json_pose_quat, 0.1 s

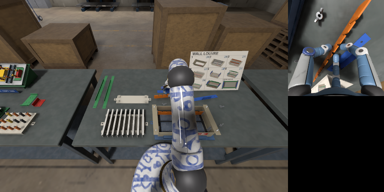R 617 -48 894, 0 1 -100, 99 12 0, 26, tips 0 -21 147, 18 10 146, -18 11 146. Base. Head 0 49. Camera 18 151 1546, 66 0 -75, 0 -100 0
{"arm": {"position": [0.617, -0.048, 0.894], "rotation": [0.004, -0.663, -0.749, -0.004], "gripper": 0.026, "thumb": [0.000, -0.021, 0.147], "index": [0.018, 0.010, 0.146], "middle": [-0.018, 0.011, 0.146]}, "base": [0.000, 0.000, 0.000], "head": [0.002, 0.851]}

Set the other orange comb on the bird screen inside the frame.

{"arm": {"position": [0.618, -0.048, 0.888], "rotation": [0.002, -0.663, -0.749, -0.005], "index": [0.018, 0.010, 0.147]}}
